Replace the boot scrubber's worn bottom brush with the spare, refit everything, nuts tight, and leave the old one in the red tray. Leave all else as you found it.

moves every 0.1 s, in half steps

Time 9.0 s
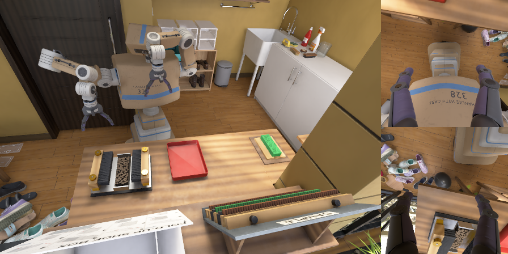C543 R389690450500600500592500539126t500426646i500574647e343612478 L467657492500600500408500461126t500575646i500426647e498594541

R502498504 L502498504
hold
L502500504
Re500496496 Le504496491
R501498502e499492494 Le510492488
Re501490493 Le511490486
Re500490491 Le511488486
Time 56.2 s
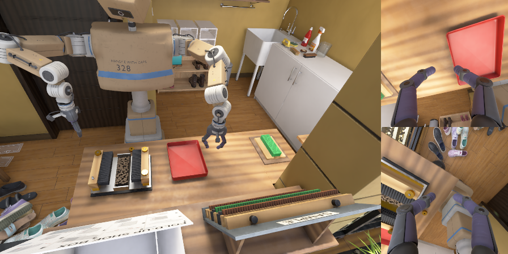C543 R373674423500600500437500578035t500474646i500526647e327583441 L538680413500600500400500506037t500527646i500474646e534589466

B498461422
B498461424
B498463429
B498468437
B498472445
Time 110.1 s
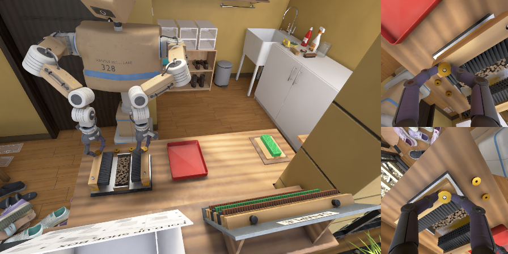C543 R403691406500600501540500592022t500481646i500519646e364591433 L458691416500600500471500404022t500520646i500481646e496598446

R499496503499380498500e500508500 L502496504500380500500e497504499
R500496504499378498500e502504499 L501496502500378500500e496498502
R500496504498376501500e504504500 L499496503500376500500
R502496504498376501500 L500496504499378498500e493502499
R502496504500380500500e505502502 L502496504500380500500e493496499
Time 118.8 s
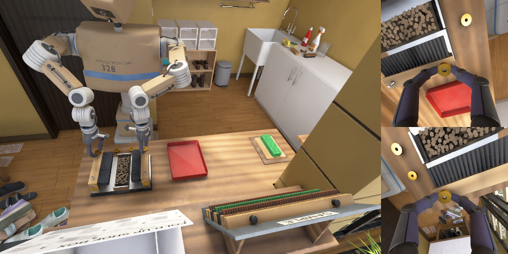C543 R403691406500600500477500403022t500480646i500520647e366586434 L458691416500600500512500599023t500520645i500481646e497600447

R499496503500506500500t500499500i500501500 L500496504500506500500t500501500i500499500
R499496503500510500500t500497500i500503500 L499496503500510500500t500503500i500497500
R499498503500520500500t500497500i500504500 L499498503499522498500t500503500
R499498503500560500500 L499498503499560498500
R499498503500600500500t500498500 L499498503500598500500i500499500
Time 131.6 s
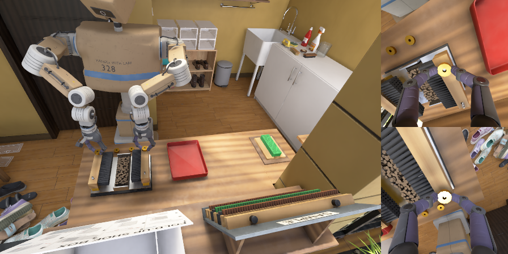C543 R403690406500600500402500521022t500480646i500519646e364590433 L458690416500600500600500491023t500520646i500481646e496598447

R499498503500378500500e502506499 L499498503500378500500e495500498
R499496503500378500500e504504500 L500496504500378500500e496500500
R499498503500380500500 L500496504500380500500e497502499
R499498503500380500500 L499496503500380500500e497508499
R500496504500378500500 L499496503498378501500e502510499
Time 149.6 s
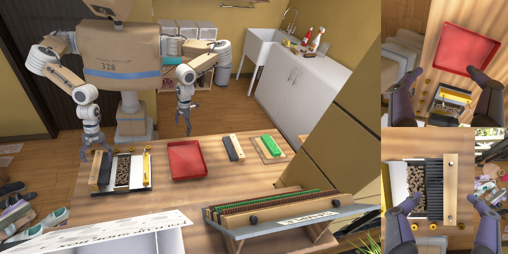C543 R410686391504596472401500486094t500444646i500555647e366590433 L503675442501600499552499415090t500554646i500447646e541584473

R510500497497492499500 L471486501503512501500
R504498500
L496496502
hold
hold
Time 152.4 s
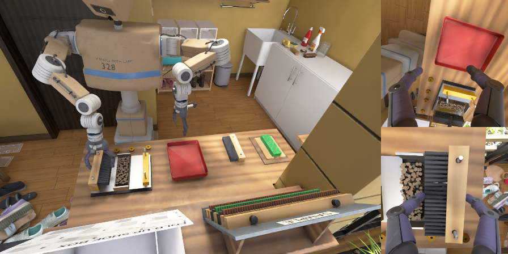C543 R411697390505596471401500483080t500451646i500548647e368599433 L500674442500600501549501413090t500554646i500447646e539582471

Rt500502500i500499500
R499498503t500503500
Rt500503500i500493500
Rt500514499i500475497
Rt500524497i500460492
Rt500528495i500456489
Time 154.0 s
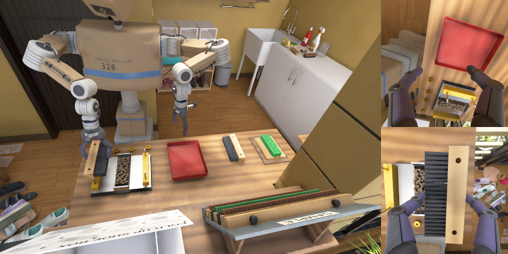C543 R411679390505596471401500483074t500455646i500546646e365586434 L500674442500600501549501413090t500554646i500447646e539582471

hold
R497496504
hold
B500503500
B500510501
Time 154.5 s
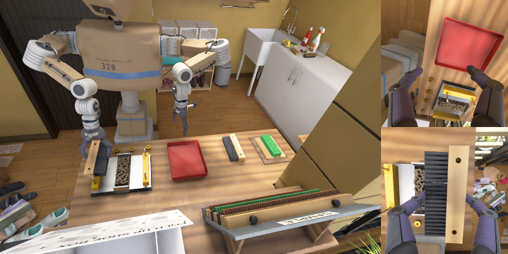C543 R412679390505596471401501483074t500455646i500546646e365586434 L501674442500600501549501413090t500554646i500447646e539582471

B499520502
B499530503
B498539503
B498549504
B498555505
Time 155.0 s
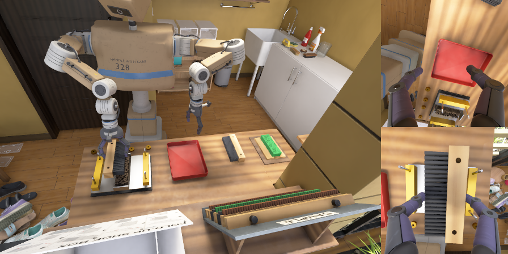C543 R433679394506596471402500482074t500455646i500546646e384586436 L522674446500600501551501414090t500554646i500447646e557582475

B498560505
B497565505
B497566505
B497566506
B497564506
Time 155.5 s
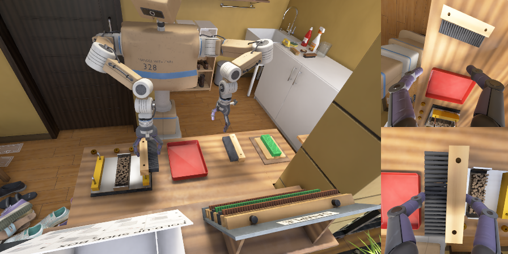C543 R470679399506596471402500480074t500455646i500546646e419586441 L557674453500600501552501415090t500554646i500447646e592582483

B498559505
L492496502499500498500 B498555504
B498547504
B498538504
B499528503
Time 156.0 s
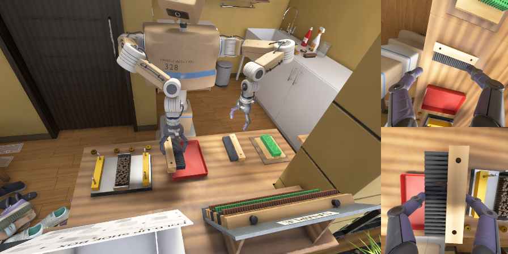C543 R497679404506596471402500479074t500455646i500546646e446586445 L583674460500600500554500416090t500554646i500447646e618582490

B499518501
B500509500
B500507500
B500513501
B499525502
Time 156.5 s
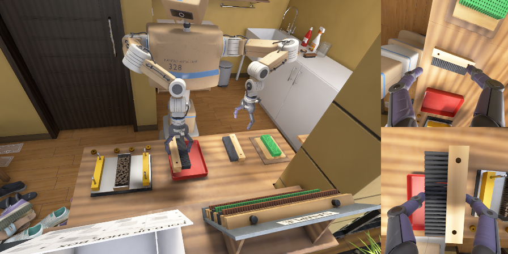C543 R503679405507596471402501478074t500455646i500546646e454586446 L589674461501600500554500416090t500554646i500447646e626582491

B499536503
R509494504 B499544504
L504498503 B499551505
B499557505
B499562505
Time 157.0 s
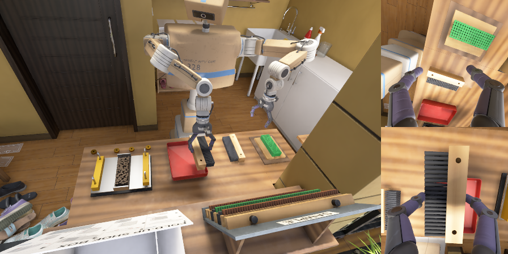C543 R532679410507596471403500477074t500455646i500546646e480586450 L617674467500600500555500417090t500554646i500447646e650582498

B499566506
B499566506
B499564506
B498561505
B498558505
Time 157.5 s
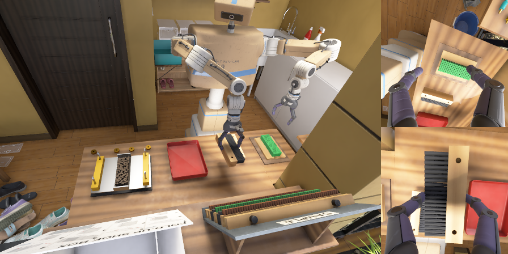C543 R569679417508596472403500475074t500455646i500546646e515586456 L653674476500600500557500418090t500554646i500447646e685582508

B499550504
B499543504
B499535503
B500525502
B500514501
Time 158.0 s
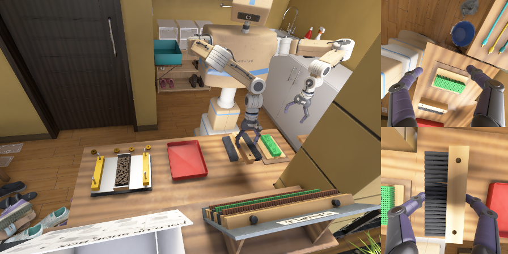C543 R589679422508596472404500474074t500455646i500546646e536586460 L672674481500600500558500418090t500554646i500447646e706582513

hold
hold
hold
hold
hold
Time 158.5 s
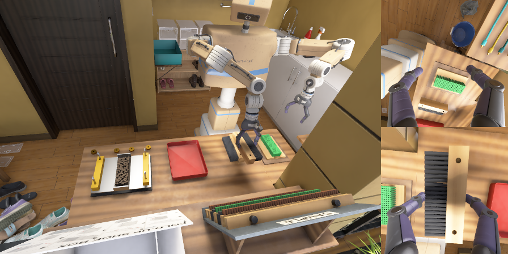C543 R589679422508596472404500473074t500455646i500546646e538586460 L672674482500600500558500418090t500554646i500447646e707582514

hold
hold
hold
R494468501
R487440497500496500500
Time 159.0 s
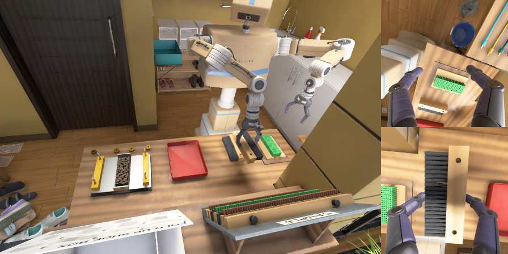C543 R588675421508595471404500473074t500455646i500546646e538584460 L672674481500600500558500418090t500554646i500447646e707582514

R467432487499490503500
R443446475498484505500
R422476465498478505500
R419508462498476505500
R435548472498482505500
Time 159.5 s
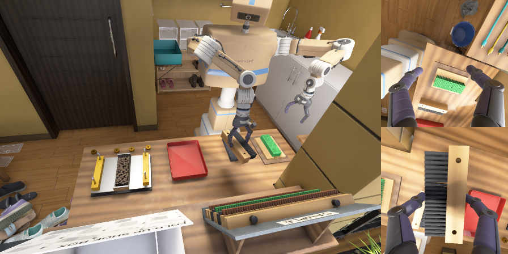C543 R572669413509595471410496457074t500455646i500546646e524577459 L672674481500600500558500418090t500554646i500447646e707582514

R462580486499490503500
R484598495e498578483
R496604500e506594486
R499608503e512600492
R497604504e513594500
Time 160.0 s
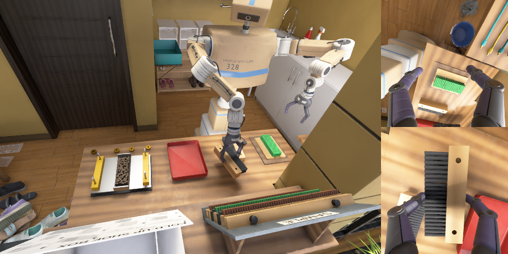C543 R569698411509596472411495454074t500455646i500546646e523597456 L672674481500600500558500418090t500554646i500447646e707582514

R498590505e512586505
R500564504
R498546505
R499526503
R499510503
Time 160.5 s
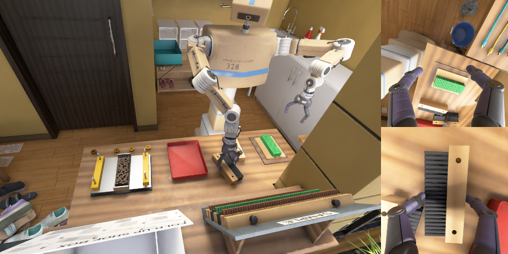C543 R569712412509595472411495455074t500455646i500546646e526611457 L672674482500600500558500418090t500554646i500447646e707582514

hold
R499498503500498500500
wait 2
Rt500522497i500465493
Rt500508500i500488500
Rt500499500i500501500
Rt500497500i500503500
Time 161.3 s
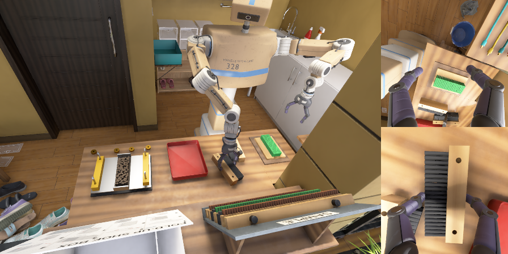C543 R569712412510595472411495454077t500454646i500547647e526612457 L672674482500600500558500418090t500554646i500447646e707582514

Rt500495500i500504500
R496498502t500492500i500507500
Rt500494500i500505500
Rt500498500i500502500
hold
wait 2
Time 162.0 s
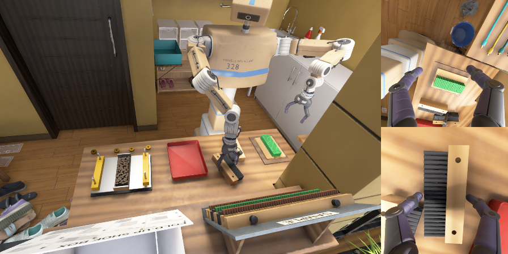C543 R569712412509595472411495454090t500446646i500554647e526612457 L672674481500600500558500418090t500554646i500447646e707582514

R499484503
R499470503
R496458502
R496454502
R496468502
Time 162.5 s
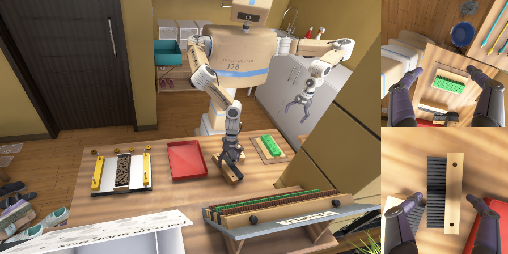C543 R569704412509595472411495454090t500446646i500554647e524606456 L672674481500600500558500418090t500554646i500447646e707582514

hold
hold
hold
Re496514502
Re490528503
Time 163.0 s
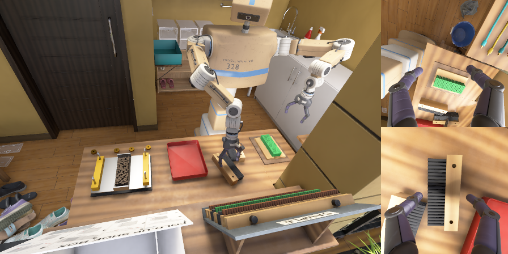C543 R569703412509595472411495454090t500446646i500554647e523606456 L672674482500600500558500418090t500554646i500447646e707582514

R497498504e487540504
Re487544506
Re488542508
Re494544510
Re496544511
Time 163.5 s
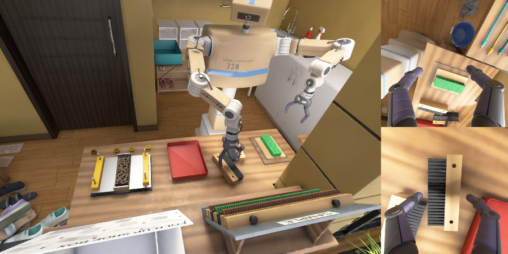C543 R569703412509596472411495454090t500446646i500554647e519617457 L672674481500600500558500418090t500554646i500447646e707582514

Re497542513
Re500542513
Re503538514
Re506540517
Rt500504500i500497500e507540519 Lt500498500i500503500
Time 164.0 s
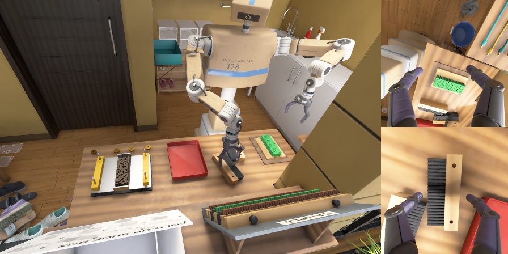C543 R569703412509596472411495454090t500446646i500553647e518628461 L672674481500600500558500418090t500554646i500447646e707582514

R499496503500510500500t500514500i500488500 L495500498500496500500t500488500i500513500
R502494504503522501500t500512500i500488500 L489502492500492500500
R507492505505542502500i500488500e546474493 L485506483498486501500t500491500i500512500
R510492506507564501500t500503500i500488500e569464495 L479510477498482501500t500496500i500512500
R512488505511580499500t500503500i500489500 L473512469498474501500t500497500i500510500
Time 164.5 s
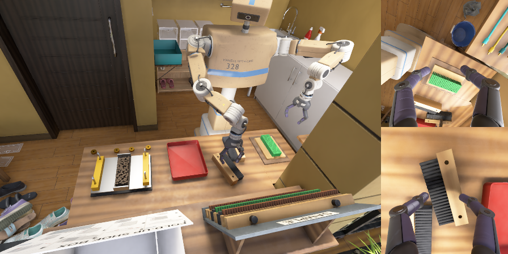C543 R570703412499597475401496489060t500460646i500536647e527627462 L668676477499600500567500426060t500541646i500464646e705583511

R514488506513588498500t500509500i500495500 L466516463496470502500t500493500i500505500
R513488507512594496500t500505500i500496500e605444517 L462518459496466502500t500499500
R510488511511592495500t500505500e570454514 L463518456496466502500t500491499i500513498
R506492517513590494500t500503500i500494499e525480505 L461518457496466502500t500495500i500502500
R504494521513592491500t500501500i500499500e496508500 L458518456496464502500t500495500
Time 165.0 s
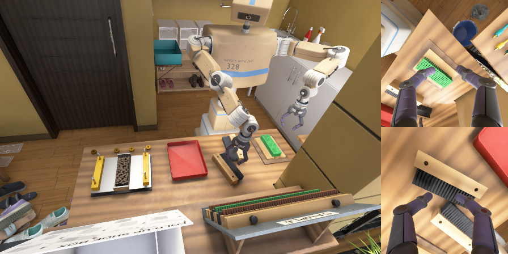C543 R574700414490599493426497567045t500468646i500529646e546616464 L659682465498600497587500450043t500532646i500473646e696588501

R504494516510592488500t500502500e478534500 L460518455496464502500
R505490511505594488500e478528500 L462518454496466502500
R505488511503592487500e486512498 L463518456496466500500
R506488513500592487500e484506495 L463518458496466500500
R507488514497592486500e481518498 L463518456496464500500
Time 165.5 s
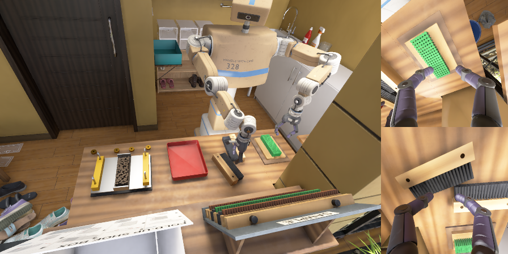C543 R577699416501600502503498600044t500469646i500530647e541621464 L649688452499600495598500481045t500531646i500470646e684593492

R508490516496590487500e478536504 L461518457496464500500
R505490515496592487500e482550513 L461516457496466500500
R508490516494592487500e489558523 L463518458496466500500
R510490515492594488500e501560533 L464518460496468500500
R512490516491594491500 L467516465496470500500
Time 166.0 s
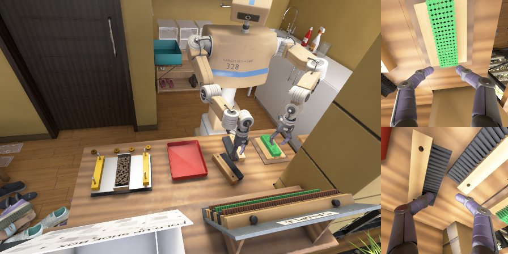C543 R580697419509599490576500564044t500469646i500530647e537636469 L639693440501600492599500512045t500531646i500470646e668600486

R510490515490578494500 L475510472496476500500
R508490512492560497500 L482508478496482500500
R504492509495540498500 L488506486497488499500
R504494507497526499500 L492502493497492499500
R503496505497512499500 L495498498
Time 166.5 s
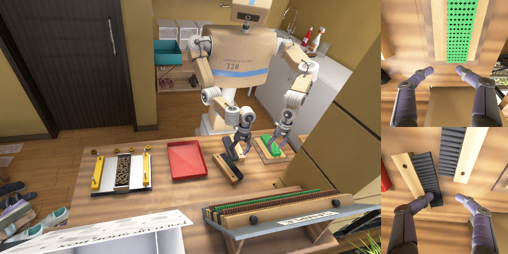C543 R582696420505598481596500526044t500469646i500530647e540644476 L636696435502600490597500526045t500531646i500470646e658604485

R500496504498504501500
L499498503500500500500
hold
hold
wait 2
L501496506
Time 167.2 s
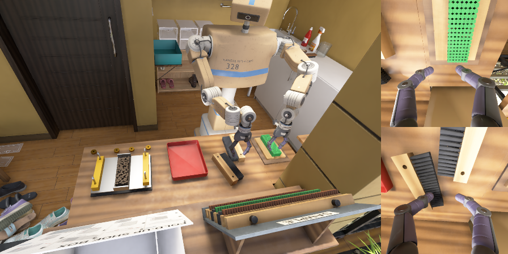C543 R582696420505598481597500526044t500469646i500530647e540644477 L635696434502600490597500526045t500531646i500470646e658604485

R500494504 L504496507
hold
hold
hold
B500499500
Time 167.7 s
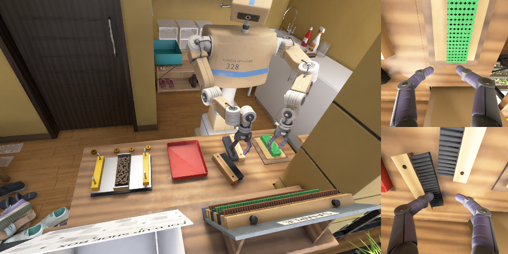C543 R582696420505598481597500526044t500469646i500530647e540644477 L636696435502600490597500526045t500531646i500470646e659604485

B500493500
B500482499
B499470498
B499460497
B499451496
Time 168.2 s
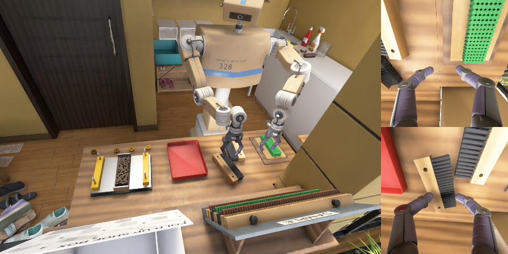C543 R567696418505598481597500525044t500469646i500530647e529645475 L621695432502600490597500525045t500531646i500470646e646604482

B499444496
B499437495
B499434495
B499432495
B498434495
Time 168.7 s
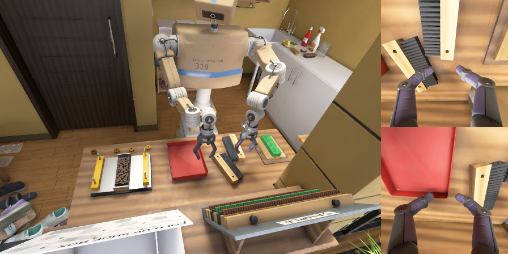C543 R531696411505598481597500524044t500469646i500530647e495644469 L585696425502600490597500523045t500531646i500470646e613604475

B498436495
B499439495
B499445496
B499454497
B499464497
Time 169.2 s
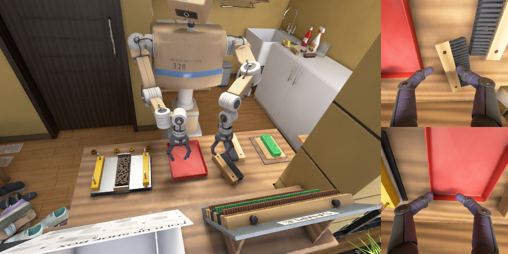C543 R500696407505598481598500522044t500469646i500530647e464644465 L555695419502600490598500522045t500531646i500470646e582604469

B500474498
R504496504 B500485499
B500493500
B500491499
B501481498
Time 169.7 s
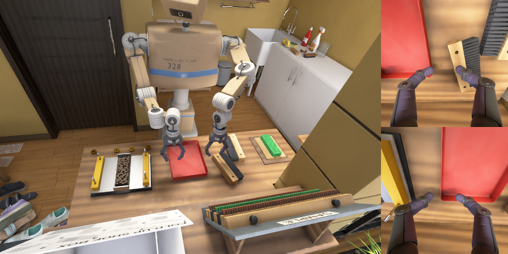C543 R494696406504598481598501522044t500469646i500530647e455644464 L548696418501600490598501522045t500531646i500470646e573604467

B502469498
B503459497
B503450496
B503444495
B503438495
